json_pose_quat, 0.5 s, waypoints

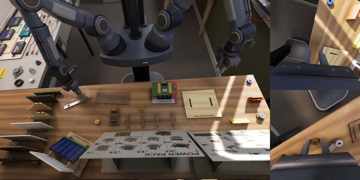R 330 -380 872, 0 0 -100, 43 90 0, 37. L 303 449 982, 0 0 -100, 99 17 0, 27. Base. Camera 787 77 1659, -49 -10 -87, 0 99 -11
{"right": {"position": [0.330, -0.380, 0.872], "rotation": [0.002, -0.219, -0.976, 0.000], "gripper": 0.037}, "left": {"position": [0.303, 0.449, 0.982], "rotation": [0.002, 0.645, 0.764, 0.001], "gripper": 0.027}, "base": [0.000, 0.000, 0.000]}

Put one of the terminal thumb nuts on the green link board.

{"right": {"position": [0.330, -0.380, 0.864], "rotation": [0.001, -0.214, -0.977, 0.000]}, "left": {"position": [0.303, 0.450, 0.981]}}
